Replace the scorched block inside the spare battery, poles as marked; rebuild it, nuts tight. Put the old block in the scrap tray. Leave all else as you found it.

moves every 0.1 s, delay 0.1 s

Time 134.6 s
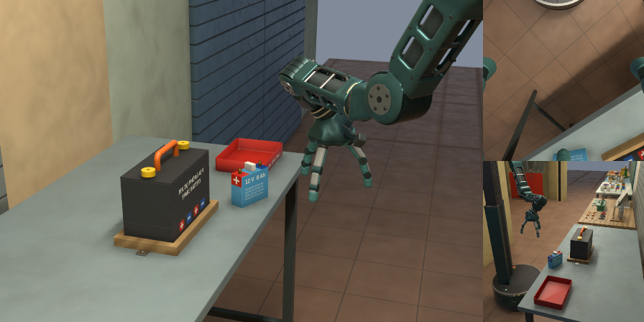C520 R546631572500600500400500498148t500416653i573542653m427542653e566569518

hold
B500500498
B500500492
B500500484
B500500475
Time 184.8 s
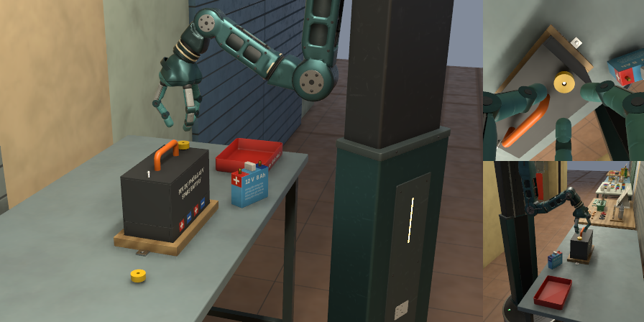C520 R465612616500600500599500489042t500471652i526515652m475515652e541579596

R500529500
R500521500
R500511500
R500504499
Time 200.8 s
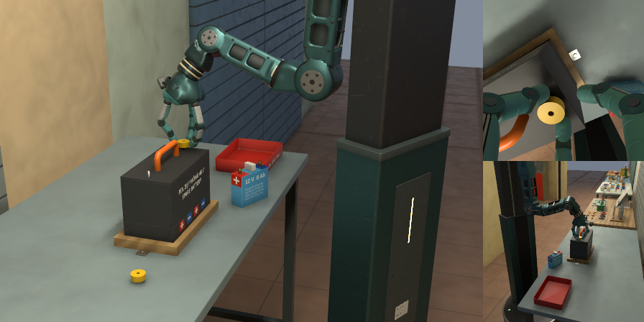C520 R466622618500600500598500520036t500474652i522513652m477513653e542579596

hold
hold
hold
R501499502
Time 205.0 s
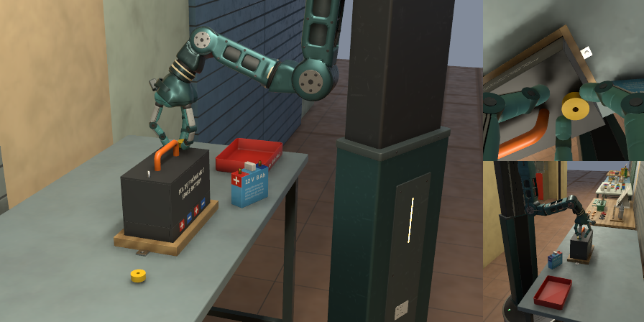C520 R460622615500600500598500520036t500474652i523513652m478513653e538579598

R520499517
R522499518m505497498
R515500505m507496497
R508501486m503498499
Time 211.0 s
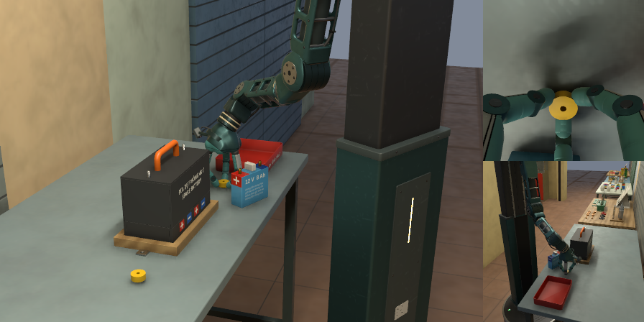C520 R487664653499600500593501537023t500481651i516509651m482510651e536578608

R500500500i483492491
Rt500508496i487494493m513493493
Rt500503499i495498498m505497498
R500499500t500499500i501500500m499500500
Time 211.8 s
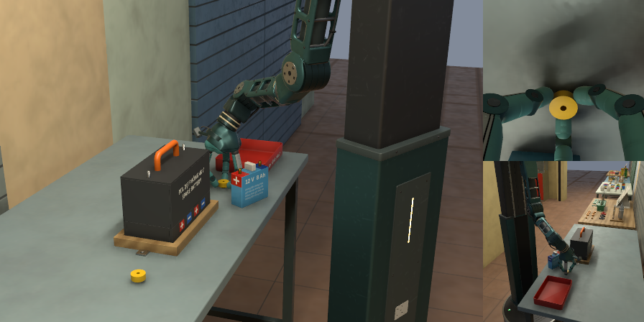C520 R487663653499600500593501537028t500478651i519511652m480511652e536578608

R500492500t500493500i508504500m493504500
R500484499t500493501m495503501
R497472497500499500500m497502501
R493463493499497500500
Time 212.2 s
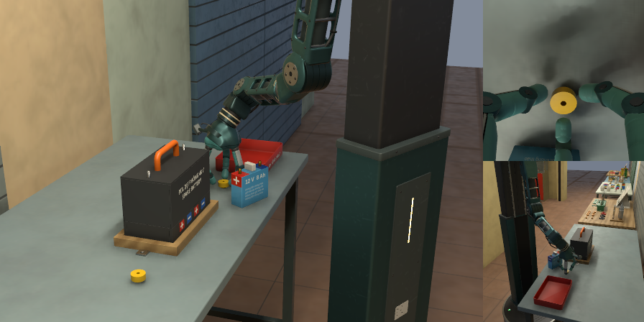C520 R487659653499600500593501537043t500470652i526515652m474515652e537579605

R486459486499495500500
R480459480500495500500t500499500
R476459476500495500500
R475461475500494499500
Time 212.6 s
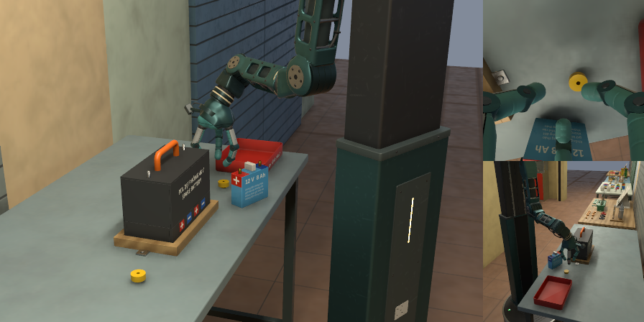C520 R481641646499600501590501543045t500469652i527515652m474515652e538579602

R475461475499494499500
R475461475499494500500
R476462473499494500500
R476464470500494500500
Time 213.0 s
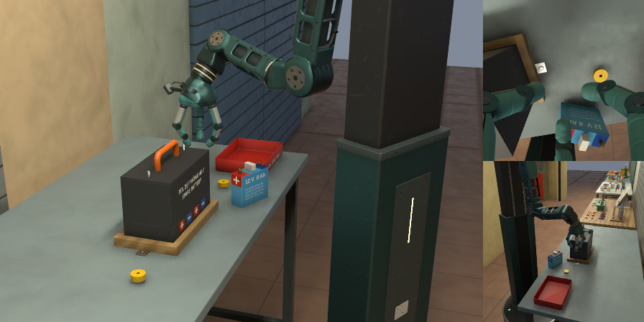C520 R470624635500600500586500551045t500469652i527515652m474515652e535579603

R478469465500495500500
R481473460499495500500
R484478455499494500500
R486483452499494500500
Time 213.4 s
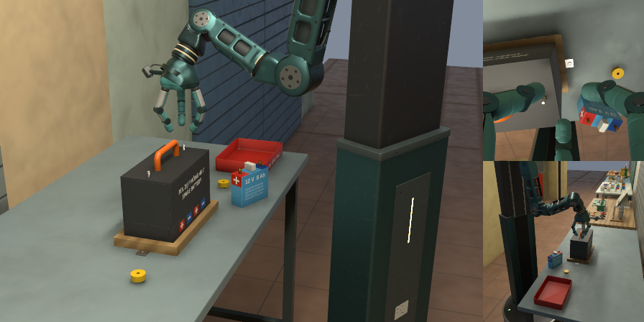C520 R461612620500600500582500558045t500469652i527515652m474515652e530578602

R489488451499494500500
R490491453499495500500
R492498462500496500500
R494506473500497501500
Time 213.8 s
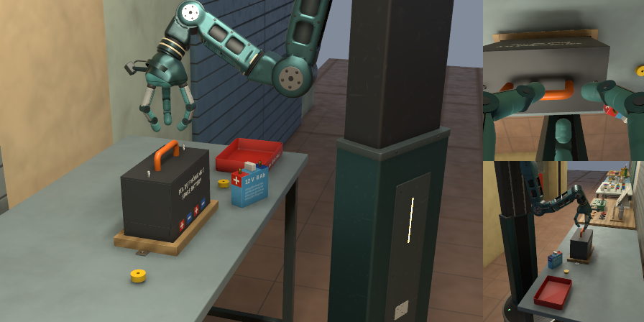C520 R457607600500600500577499564045t500469652i527515652m474515652e528578598

R497518485499497501500
R499525494
R500523499
R500516501500500500500
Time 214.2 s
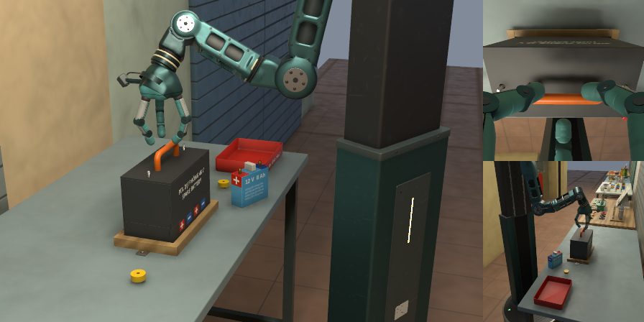C520 R456615594500600500575500567045t500469652i527515652m474515652e531579597

R500508501
R500503500
hold
hold
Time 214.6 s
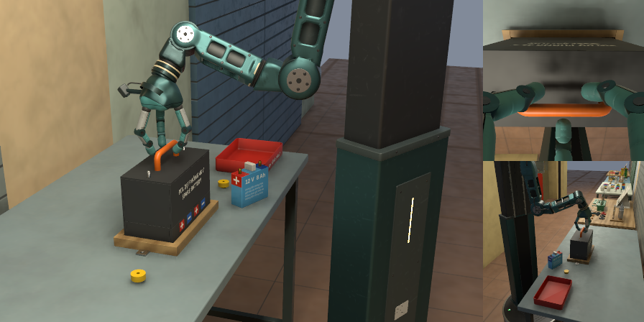C520 R456618594500600500575500567045t500469652i527515652m474515652e531579597

hold
hold
hold
R501500501
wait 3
Rt500505500i496498500m505497500
Rt500511500i491495500m510494500
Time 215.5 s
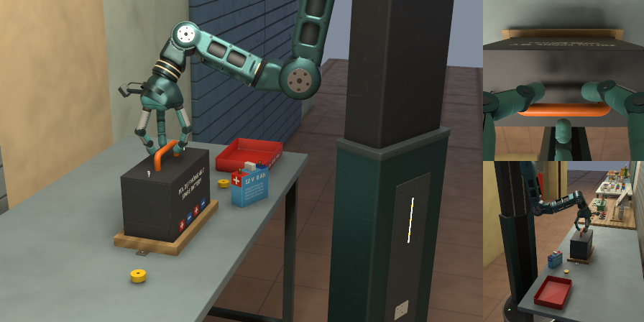C520 R456618594500600500575500567045t500469652i527515652m474515652e532579597

Rt500512500i491495500m511494500
Rt500512500i490494500m511494500
Rt500511500i490494500m504498500
Rt500501498i498499498m505497497
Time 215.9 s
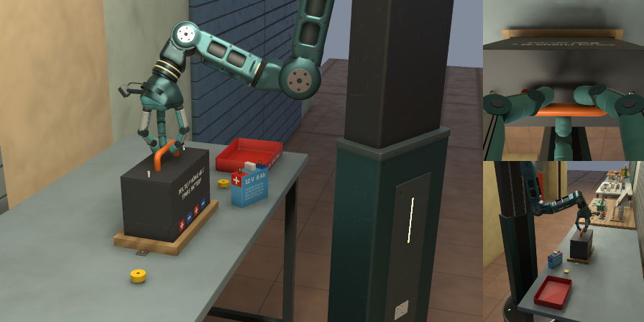C520 R456618594500600500575500567021t500482653i516509652m483510654e532579597

Rt500508494i490494492m515492490
R500500500t500514490i482490486m524486484
R499496500t500516491i481489487m524486484
R500492500t500515492i482490489m525486484
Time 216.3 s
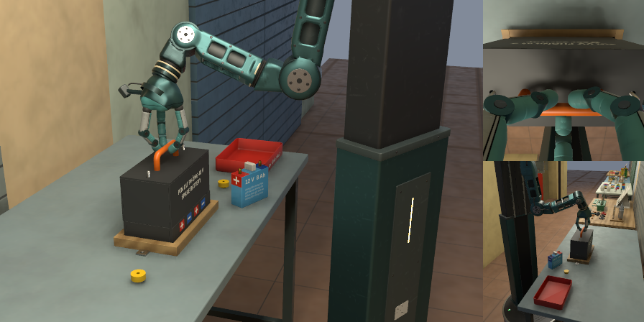C520 R456618594500600500575500567012t500487649i510506648m484509652e532579597

R500487500t500512494i485492491
R500484500m526485483
R500477500t500511494i483490488m529483480
R500470500t500514492i480489485m532481476
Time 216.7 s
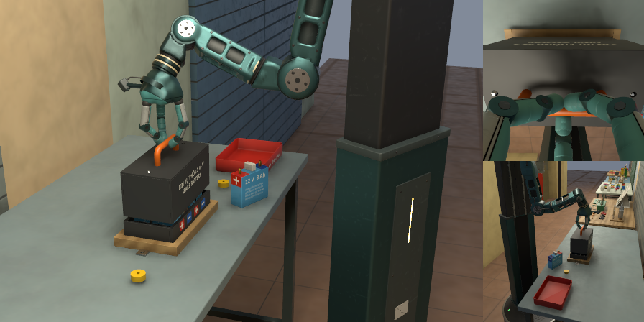C520 R456613594500600500575500567008t500491648i508505648m483510653e530578597

R500466500t500516490i478487482m535480473
R500465500
R500465500
R500465500
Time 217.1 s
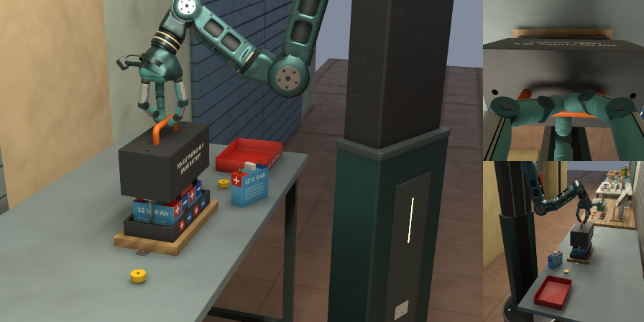C520 R456601594500600500575500567007t500493647i507504648m483510653e525577598

R500467500
R500470500
R494475499
R484481499
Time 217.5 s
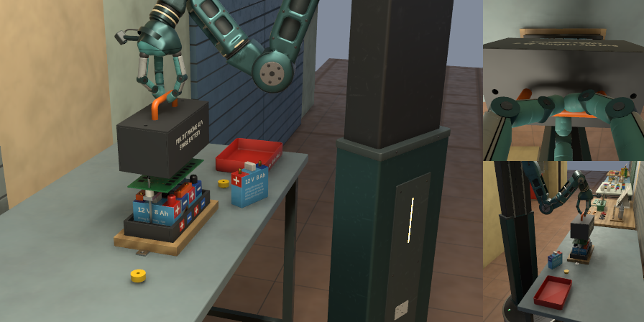C520 R456586594500600500575500567007t500493647i507504648m483510653e514574600

R470487497
R457492496
R449498496
R447505496
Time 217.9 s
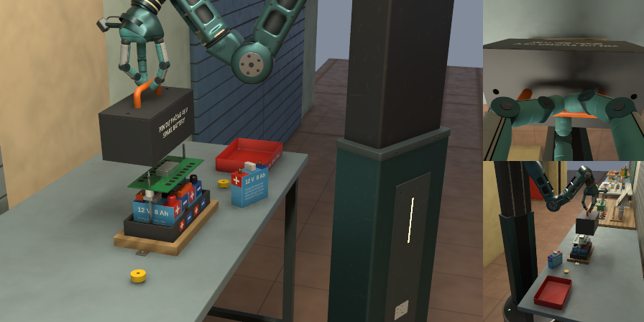C520 R441581593500600500575500567006t500493647i507504647m483510653e500568600

R449514496
R454524496
R461534497
R469542497
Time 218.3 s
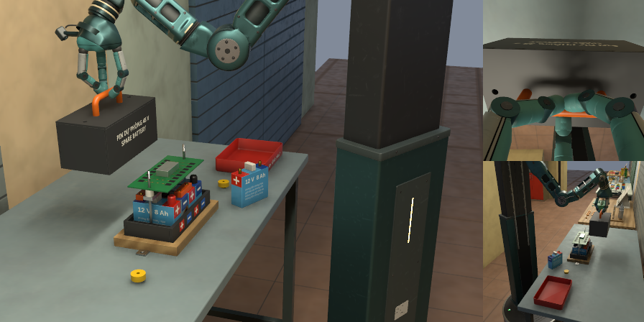C520 R421589591501600500575499567006t500493647i507504647m483510653e491561599

R475546498
R479550499
R482551499
R483551499
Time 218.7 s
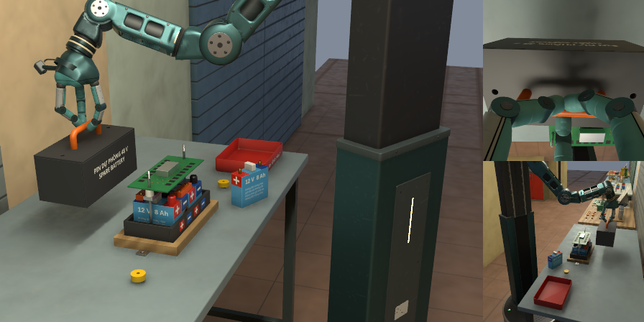C520 R410609590501600500575499567006t500493647i507504647m483510653e488559598

R487546499
R492538499
R497529500
R499519501
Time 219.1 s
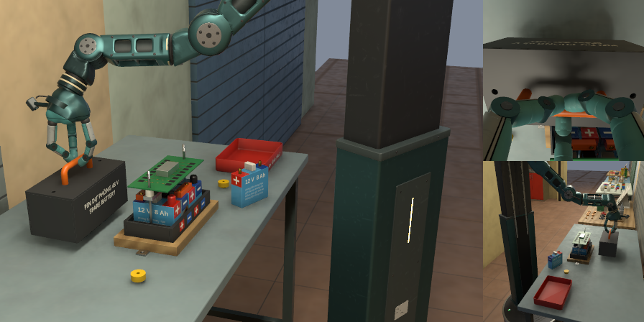C520 R405627590501600500575499567006t500493647i507504647m483510653e482553598

R501509501
R501502500
R501500500
hold
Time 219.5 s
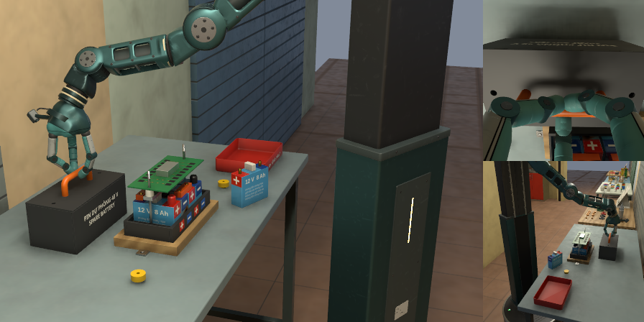C520 R405631590500600500575500567006t500494647i507504648m483510653e481552599

hold
Rt500510493i482490486m531482477
Rt500494501i498499497m514492490
Rt500476505i518510504m493504498
Rt500470506i525514505m485509500
Rt500471505i527516505m483510501
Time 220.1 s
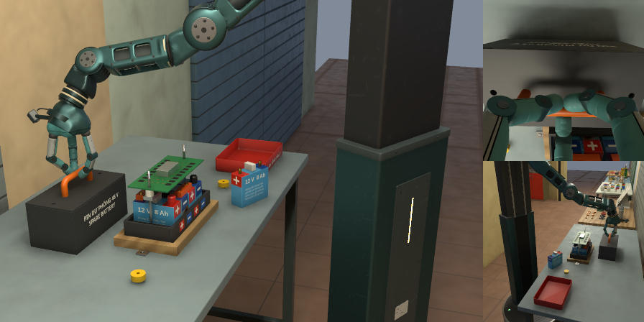C520 R405631590500600500575500567022t500480650i514508649m481511651e481552599

R501499500t500487501i515509502m488507501
R500492500t500497500i505503500m496503500
R500485500t500502500i499500500
R502480500
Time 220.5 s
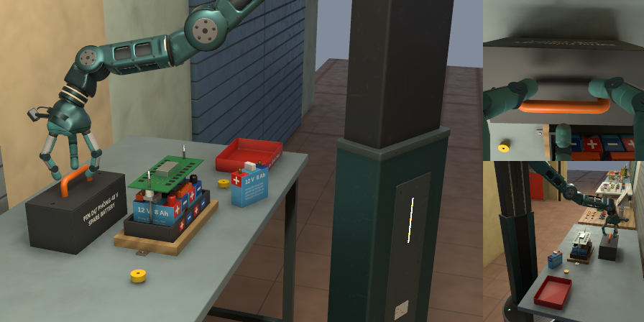C520 R405629590500600500575500567061t500461652i534519652m467519652e482554599

R506480500
R517483502
R530488503
R544493504
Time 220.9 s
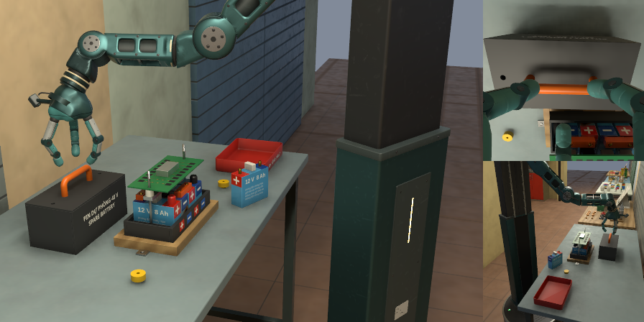C520 R410621590500600500575500567059t500462653i532519652m467519652e491562598

R551496504
R554498505
R554500505
R555502504
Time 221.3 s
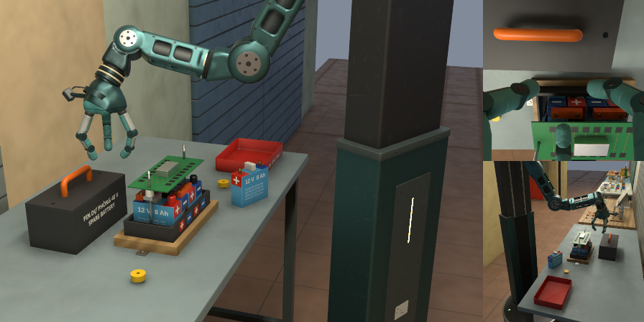C520 R431619592499600500575500567059t500462653i532519652m467519652e512573598

R553503504
R546506504
R537509503
R523514502
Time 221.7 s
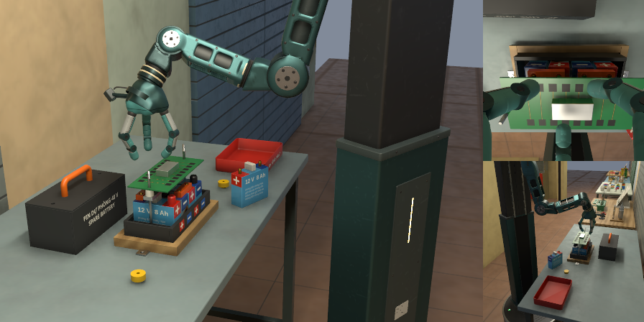C520 R452621594499600500575500567059t500462653i532519652m467519652e531579597

R509517501
R502518500
R500515500
R500509500
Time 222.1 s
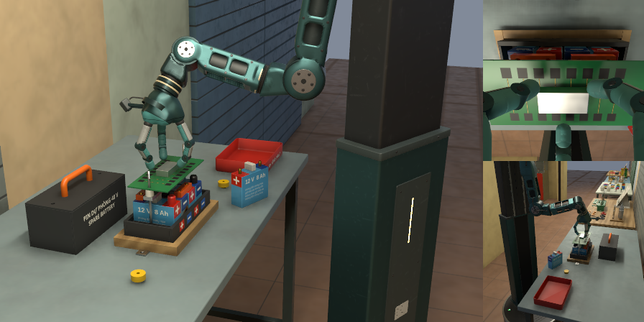C520 R456628594500600500575500567059t500462653i532519652m467519652e534579597

hold
hold
hold
R498500500t500503500i498499500m502499500
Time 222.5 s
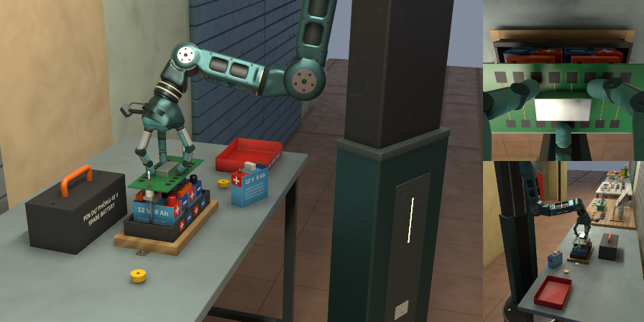C520 R456629594500600500575500567059t500462653i532519652m467519652e534579597

Rt500509500i493496500m507496500
Rt500502500i499499500m501499500
Rt500505499i494496499m506497499
Rt500503500i498499500m501499500
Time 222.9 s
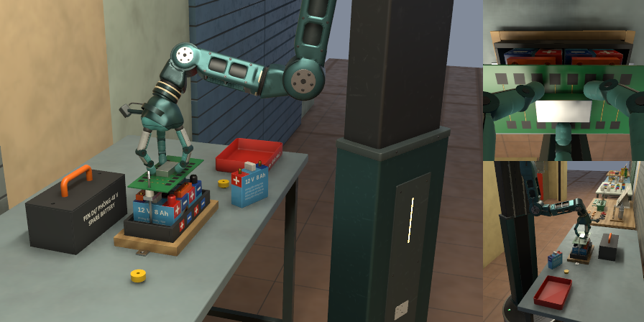C520 R456629594500600500575500567050t500467653i529517652m471517652e534579597

Rt500505500i496498500m504498500
Rt500504500i497498500
R499499500i497498500m503498500
R499496500t500502499m502499499
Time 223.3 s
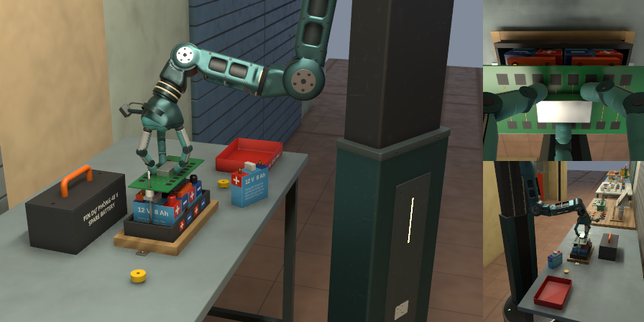C520 R456629594500600500575500567042t500472653i525514652m473515652e534579597

R500493500t500505498i495497498m506496498
R500487500t500508497i491495496m510494496
R500481501
R500474501t500507498i493496497m511494496
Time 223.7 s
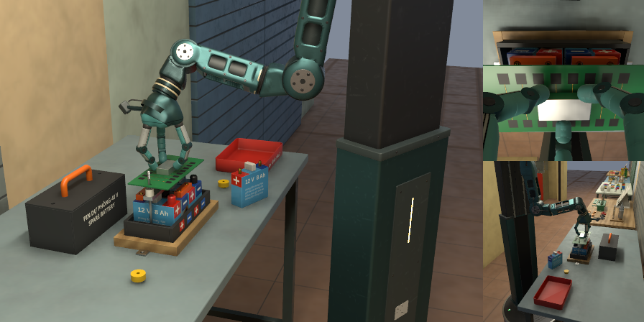C520 R455625594500600500575500567036t500475651i520511650m474515652e533579597

R500471501
R499475505500502500500
R498482513500504499500
R495489527500507499500
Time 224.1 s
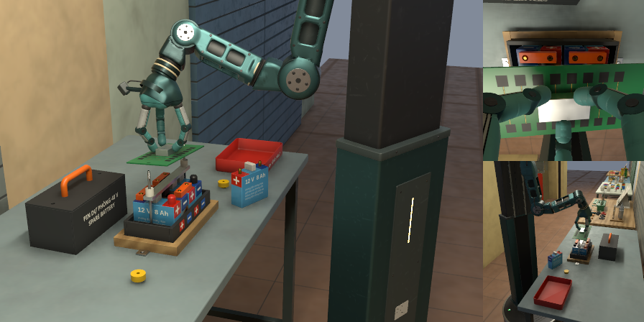C520 R455615596499600500576500565034t500476651i518510650m474515652e530578598

R493493541500510500500
R491498550500511500500t500493502i508505504m496502503
R490501553500512500500
R490507552500512500500t500494502
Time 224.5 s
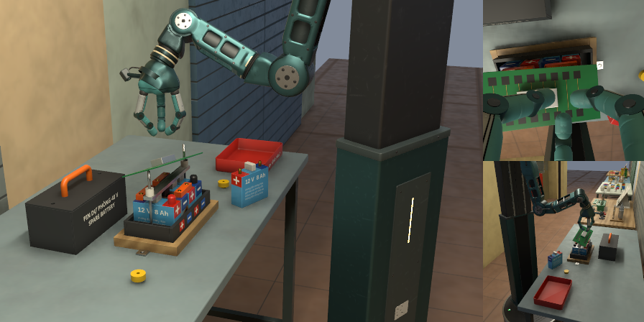C520 R452613613500600500584500554028t500477651i519511650m481511651e524577603

R491513549501512500500
R492523545501513500500
R493531541501513500500
R494539534501512500500
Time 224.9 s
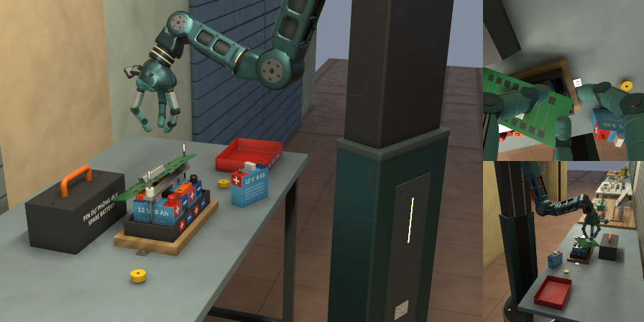C520 R448620633500600499593500537037t500473652i523513652m477513653e520575609

R494544528501512500500
R496548523501512501500
R496549521501512501500
R496550518500512501500
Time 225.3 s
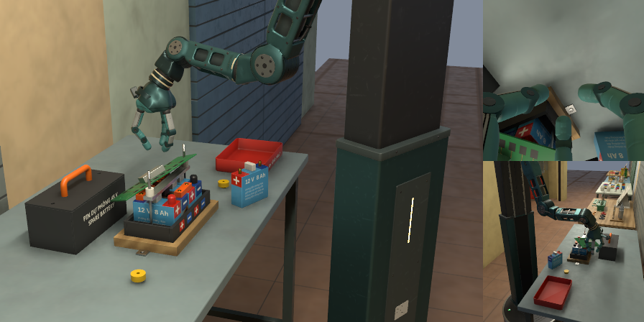C520 R446639645501600499598500520037t500473652i523513652m477513653e517573613

R496548516501512501500
R498542511501510500500
R499534505501507500500
R499523502501504501500
